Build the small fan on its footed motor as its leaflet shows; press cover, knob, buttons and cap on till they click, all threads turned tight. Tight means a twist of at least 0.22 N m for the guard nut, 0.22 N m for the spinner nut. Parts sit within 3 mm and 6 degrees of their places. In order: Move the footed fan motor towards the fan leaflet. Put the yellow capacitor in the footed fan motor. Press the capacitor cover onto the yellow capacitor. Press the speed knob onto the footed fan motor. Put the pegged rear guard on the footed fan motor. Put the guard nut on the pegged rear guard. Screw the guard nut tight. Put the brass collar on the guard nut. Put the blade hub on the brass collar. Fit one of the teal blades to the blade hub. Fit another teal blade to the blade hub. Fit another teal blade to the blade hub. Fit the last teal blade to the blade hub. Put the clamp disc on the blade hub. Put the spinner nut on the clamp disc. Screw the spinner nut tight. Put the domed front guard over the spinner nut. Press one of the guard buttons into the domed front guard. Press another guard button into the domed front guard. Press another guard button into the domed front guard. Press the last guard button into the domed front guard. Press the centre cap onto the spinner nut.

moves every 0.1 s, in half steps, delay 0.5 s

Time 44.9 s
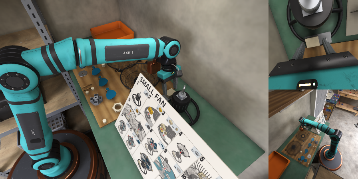C548 R541646379515597479417500445059

R366494585499494502500
R372496598499486502500
R375498603501462503500
R378498608501438503500
R379498609501422503500
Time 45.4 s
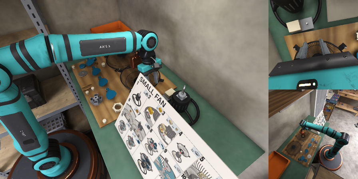C548 R516642387515596479417501445040

R379498610502418501500
R381498611502418501500
R378498612502420501500
R378498612501420503500
R378498612501420503500
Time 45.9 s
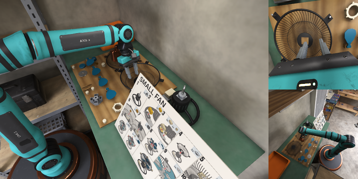C548 R492641405518596480426500433040

R381500609499420502500
R385502604502422501500
R400506590502430501500
R418512573502442501500
R442522551502462501500
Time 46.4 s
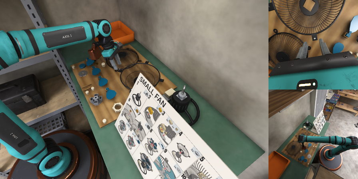C548 R469641427525596492471500404040

R462528534
R477522518
R489512507
R496502501499498502500
hold
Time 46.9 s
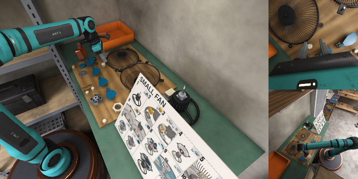C548 R448642446526596505520499402040

hold
hold
R501510498
R503524497
R503542497
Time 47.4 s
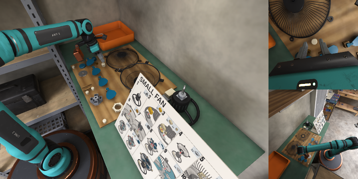C548 R443646451525596508529500404040

R501552496
R501550496
R499544497
hold
R499512497
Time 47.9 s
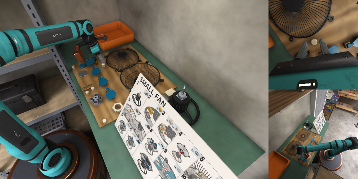C548 R443648451525597507530500404040

hold
hold
R501498498502500501460
hold
hold
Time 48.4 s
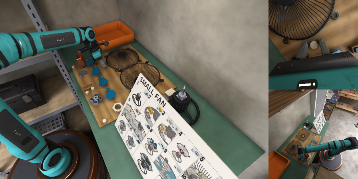C548 R443657451525597507529500404040

hold
hold
hold
hold
hold
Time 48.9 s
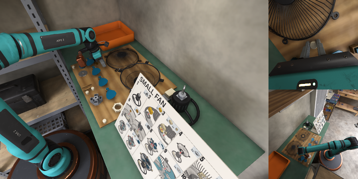C548 R443657451524597508529500404024

R499498496
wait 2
R501478496
R505460491500502500500
R519440474500508500500
R537434451500518500500
R561436419499530502500
R580442393499540502500
R594446377499548502500
R600448370499552502500
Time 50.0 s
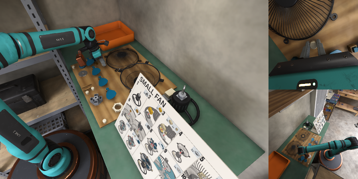C548 R444654450524597508529500404024

R603450369499552504500
R603452367499552504500
R608460371499552504500
R614466373499552502500
R622478379497554501500
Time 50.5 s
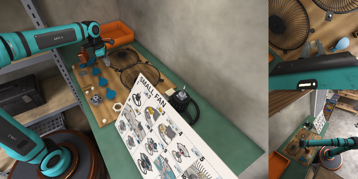C548 R457643433524597503507501400024

R629490386496554499500
R635502392497554497500
R639514399495552494500
R644520405495552494500
R644526409495552494500
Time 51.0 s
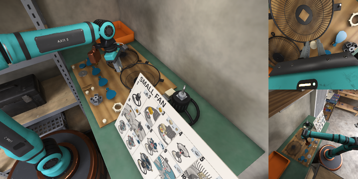C548 R478635408520598495473501404024

R646528412497552495500
R642530415497552495500
R628532421497546495500
R609534434497538497500
R573538454497526497500
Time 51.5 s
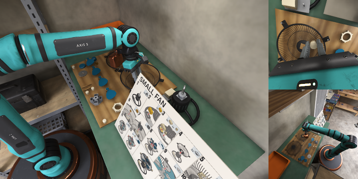C548 R504637388518597486441500419024

R544540474
R518536489
R505528497
R500516500
hold
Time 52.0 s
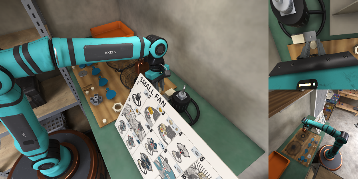C548 R529643373514597480419500442024

hold
hold
hold
hold
hold
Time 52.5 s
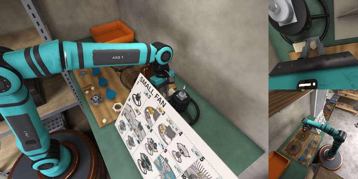C548 R533649371514597478416500445024

R497498501
hold
hold
R496498501
R493498502
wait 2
R496500501
R498506499
R498508499
R498508499
R498508499
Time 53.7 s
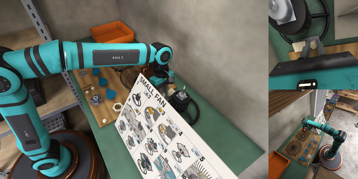C548 R533650371514597478417500445024

R497506501
R497506501
R497506501
R497510501
R497514501
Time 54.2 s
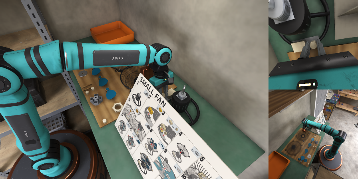C548 R533651371514597478417500445024

R498498499500500500500
hold
hold
hold
hold
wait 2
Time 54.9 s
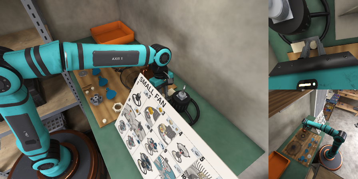C548 R533652371515596478417500445024

R497496501
R497496501502500501500
hold
R497500501
R498502499
R498504499
R498508499
R497510501
R497514501
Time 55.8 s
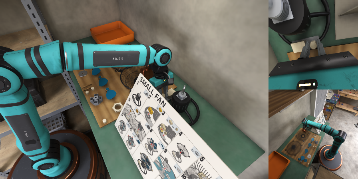C548 R533651371514597479416500445024

R497518501
R498498499500500500500
hold
hold
hold
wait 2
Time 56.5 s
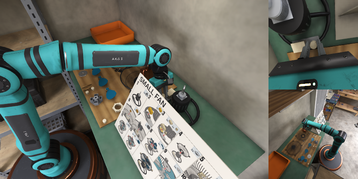C548 R533652371515596478416501445024

hold
R497494501499500502500
R497492501
R497492501
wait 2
R498498499
R498502499
R498504499
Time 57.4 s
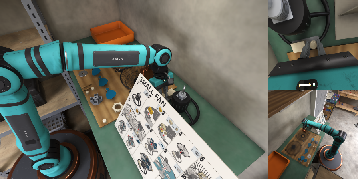C548 R533651371514597478417500445024

R498506499
R498506499
R498508499
R498512499
R498518499
R498522499
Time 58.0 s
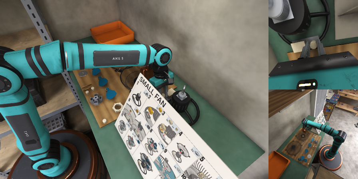C548 R533651371514597478416500445024

R498498499
hold
hold
hold
hold
hold
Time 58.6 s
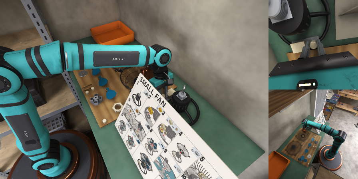C548 R533653371514596478416500445024

hold
R498500499
R498504499
R498506499
R497506501
R497506501
R497506501
R498506499
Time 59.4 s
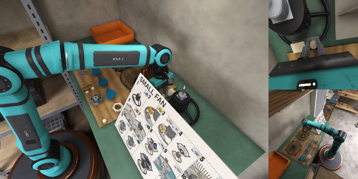C548 R533652371514597478416500445024

R498506499
R498506499
R498506499
R498506499
R497506501
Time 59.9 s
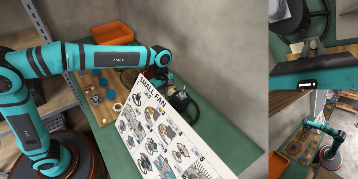C548 R533653371514597478416500445024

R497508501
R497506501
hold
R498504499
hold
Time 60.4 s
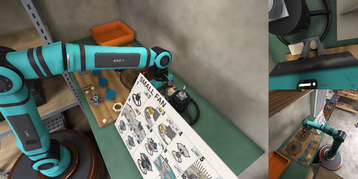C548 R533655371514597478416500445024

R496504501
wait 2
R497504501
R497504503
R499504504
R499504502
hold
R500504500
hold
R499504497
hold
R497504497
R495504496
hold
R492504498
hold
R494502500
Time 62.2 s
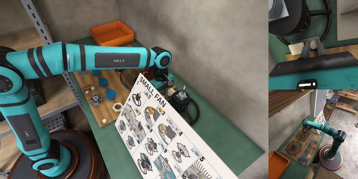C548 R533655371514597478417500445024

R492504499
R491504501
R493504502
hold
R497502503
R499504504
R503504503
R504504501
R506504500
R504504499
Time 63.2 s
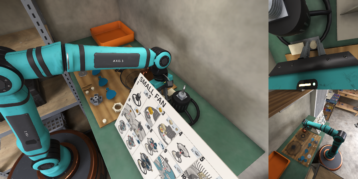C548 R533655371515596478416501445024

R503504497
hold
R498498499500500500500
hold
hold
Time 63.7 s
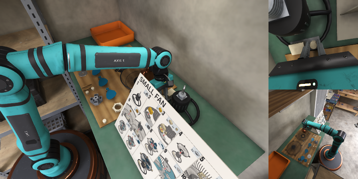C548 R533655371514597478416499445024

hold
hold
R501506498
R501512498
R501516498
R501520498
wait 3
R501516496
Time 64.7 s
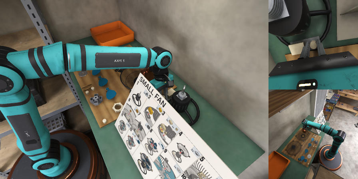C548 R533655371513597478416499445024

R501508498
R501500498
R500496500
R500494500
hold
hold
R498496499500500500500
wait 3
R498498499500500500500
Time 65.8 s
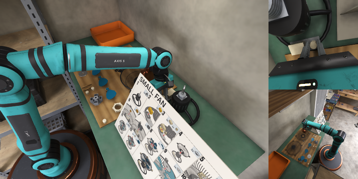C548 R533655371513597479416499445024

hold
hold
hold
R498498499498500499511
hold
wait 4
